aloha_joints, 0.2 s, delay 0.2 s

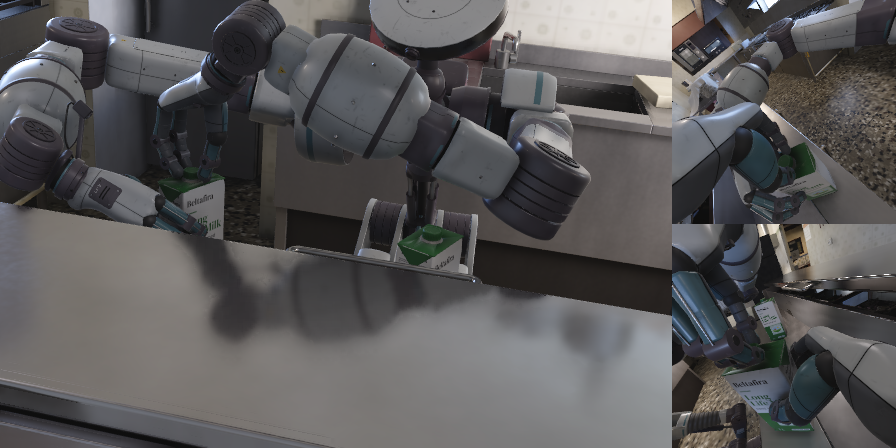R joints -18 107 51 101 160 -77 -24, 577 -317 119, -65 45 -62, 57 82 0, 55, tips 22 19 153, 30 93 155, 6 96 154. L joints 133 3 -69 90 109 -76 -18, 555 -308 214, 0 0 -100, 32 95 0, 21, tips 22 -35 153, 30 -78 155, 6 -74 155. Torso joints 274. Camera 1692 130 689, -89 -16 -42, -21 97 8
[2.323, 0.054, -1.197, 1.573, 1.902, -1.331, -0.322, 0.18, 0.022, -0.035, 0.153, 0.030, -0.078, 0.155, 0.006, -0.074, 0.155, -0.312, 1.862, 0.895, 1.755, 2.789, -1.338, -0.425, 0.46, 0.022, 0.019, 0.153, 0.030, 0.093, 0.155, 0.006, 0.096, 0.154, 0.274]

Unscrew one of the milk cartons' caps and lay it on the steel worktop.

[2.335, 0.070, -1.210, 1.603, 1.868, -1.300, -0.232, 0.04, 0.022, -0.041, 0.152, 0.030, -0.073, 0.154, 0.006, -0.074, 0.153, -0.311, 1.863, 0.895, 1.756, 2.789, -1.337, -0.424, 0.34, 0.023, 0.033, 0.151, 0.030, 0.084, 0.153, 0.006, 0.091, 0.153, 0.274]
